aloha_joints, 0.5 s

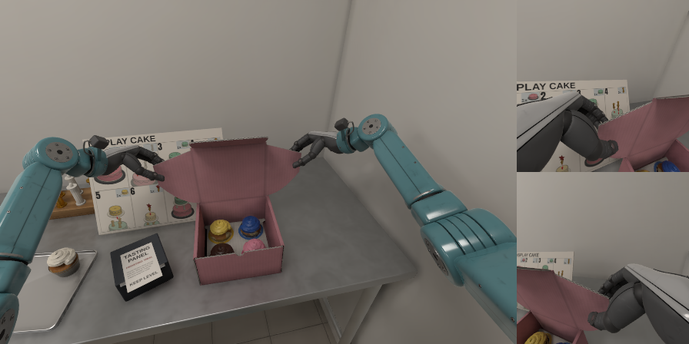R joints 65 24 -24 51 74 -64 14, 684 -203 1089, -1 74 -67, 100 2 0, 30, tips 15 25 124, 21 69 126, 4 70 125. L joints 60 17 -15 60 60 -66 21, 678 161 1089, 1 -74 -67, -100 -1 0, 30, tips 15 -24 124, 21 -69 125, 4 -69 125. Torso joints 370. Base. Head -9 35. Camera 135 -14 1444, 81 -13 -57, -15 -99 0
[1.047, 0.300, -0.262, 1.050, 1.047, -1.159, 0.375, 0.32, 0.015, -0.024, 0.124, 0.021, -0.069, 0.125, 0.004, -0.069, 0.125, 1.142, 0.414, -0.412, 0.885, 1.291, -1.117, 0.239, 0.31, 0.015, 0.025, 0.124, 0.021, 0.069, 0.126, 0.004, 0.070, 0.125, 0.370, 0.000, 0.000, 0.000, -0.155, 0.608]

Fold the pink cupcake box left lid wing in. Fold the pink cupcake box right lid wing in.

[1.047, 0.300, -0.262, 1.049, 1.047, -1.159, 0.375, 0.19, 0.015, -0.031, 0.124, 0.021, -0.064, 0.125, 0.004, -0.062, 0.125, 1.142, 0.414, -0.412, 0.885, 1.291, -1.117, 0.239, 0.19, 0.015, 0.030, 0.124, 0.021, 0.060, 0.126, 0.004, 0.063, 0.125, 0.370, 0.000, 0.000, 0.000, -0.154, 0.608]
